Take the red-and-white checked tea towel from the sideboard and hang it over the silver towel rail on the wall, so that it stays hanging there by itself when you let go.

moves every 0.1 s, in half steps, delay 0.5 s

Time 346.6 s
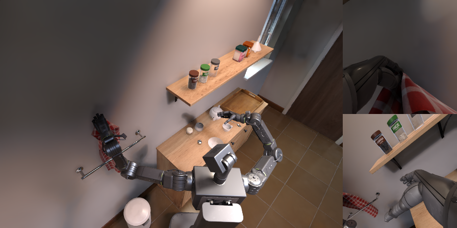C546 R595730464407526473476514596080t513490603i518589604m503590605r489590602l476588586e684771424 L414697426453536580526593474000t511451598i520452605m504447607r490458600l476456592e451775390

hold
L506536494501504498500e507534507
L508574491501506498500e516570508
L512606486502508497500e525600502
L516612480501510496500e529606486
L525608466501510496500e530602470
L537600455499510494500e530596455
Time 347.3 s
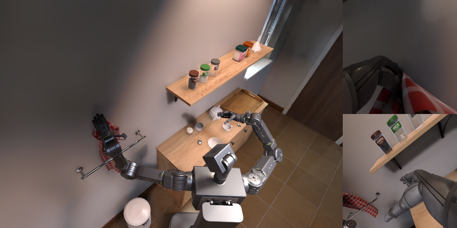C546 R595730464407526473476514596080t513490603i518589604m503590605r489590602l476588586e684771424 L415698426453537580527593473000t511451598i520452605m504447607r490458600l476456592e451776391

L551586442499508494500e529586442
L561574435499508494500e528576430
L566564431498508496500e529568421
L567562432498508496500e535564420
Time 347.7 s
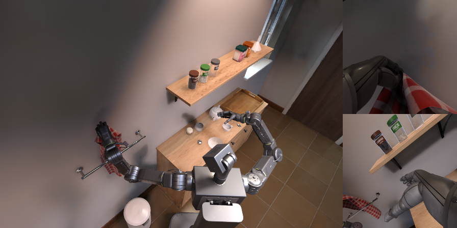C546 R595730465407526473476514596080t513490603i518589604m503590605r489590602l476588586e684771424 L417716424458536583527593473000t511451598i520452605m504448607r490458600l476456592e456793390

L566562434499508497500e543564421
L563564434499508497500e554566423
L561566437501508498500e564566422
L558568438501508498500e574566422
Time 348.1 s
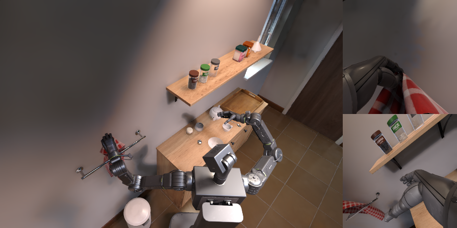C546 R595730464407526473476514596080t513490603i518589604m503590605r489590602l476588586e684771424 L427731413463537585528592472000t511451598i520452605m504448607r490458600l476456592e461807380

L556574441501508498500e588566422
L553578446e602564424
L548582450499506497500e616560428
L543586457e626554435
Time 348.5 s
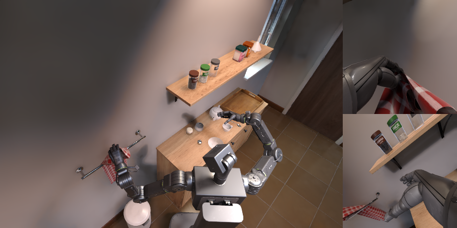C546 R595730464407526473476514596080t513490603i518589604m503590605r489590602l476588586e684771424 L437742403467537587528592472000t511451598i520452605m504448607r490458600l476456592e469818367

L536590461501504498500e629548454
L531592468e623544486
L525594473e616536506
L520596477e608530519
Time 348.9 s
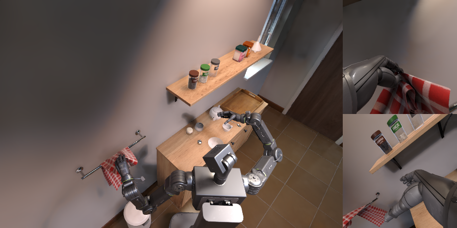C546 R595730464407526473476514596080t513490603i518589604m503590605r489590602l476588586e684771424 L446755394469537588528591471000t511451598i520452605m504448607r490458600l476456592e485829355

L514600483
L511600488e578522552
L505596496497500498500e554518577
L498592503495498497500e536514589
